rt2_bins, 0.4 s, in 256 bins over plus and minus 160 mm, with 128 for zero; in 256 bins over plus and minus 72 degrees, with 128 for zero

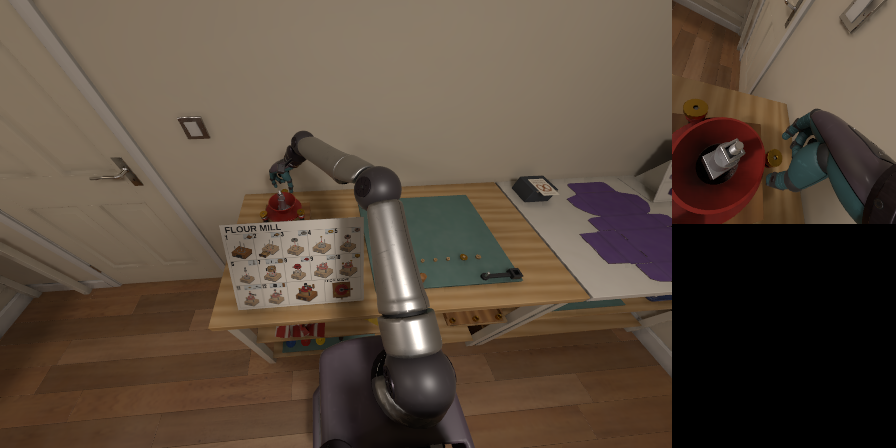R 722 304 177, 0 -1 -100, 49 87 0, 39, tips 15 12 126, 15 84 127, 5 46 95, -10 40 66, -21 39 59. Base. Camera 21 149 759, 65 -5 -76, -8 -100 0

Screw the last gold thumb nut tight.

0 128 128 128 128 128 128 0 128 118 125 133 134 127 130 159 135 128 128 128 128 128 128 128 128 128
